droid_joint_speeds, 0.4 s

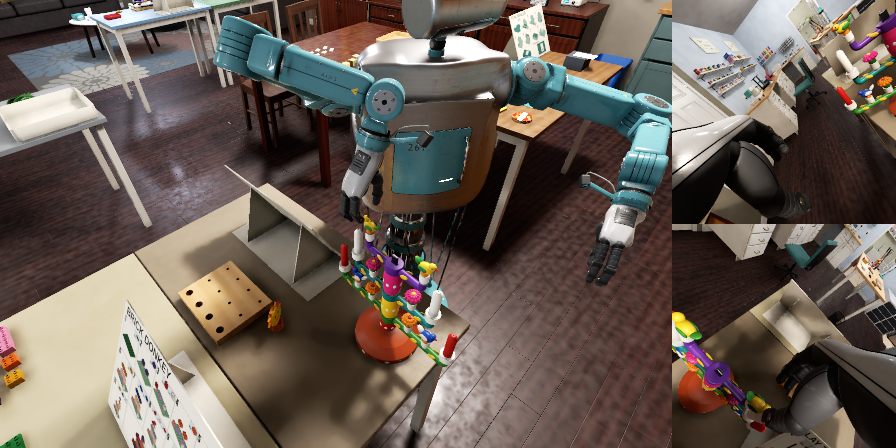R joints -37 138 59 126 103 -88 124, 377 -207 1139, -21 19 -96, 60 -75 -28, 37, tips 15 21 124, 21 73 126, 4 73 125. L joints 55 70 -55 117 69 -41 11, 499 249 1031, 22 -16 -96, -79 55 -27, 59, tips 15 -10 124, 22 -84 125, 4 -84 125. Torso joints 351. Base. Camera 959 -301 1628, -74 4 -67, 8 100 -3

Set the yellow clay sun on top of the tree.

[0.08, -0.73, -0.09, 0.06, -0.45, 0.29, -1.64, 0.61, 0.000, 0.000, 0.000, 0.000, 0.000, 0.000, 0.000, 0.000, 0.000, 0.00, 0.00, 0.00, 0.00, 0.01, 0.01, -0.01, 0.38, 0.000, 0.000, 0.000, 0.000, 0.000, 0.000, 0.000, 0.000, 0.000, 0.000, 0.000, 0.000, 0.000]
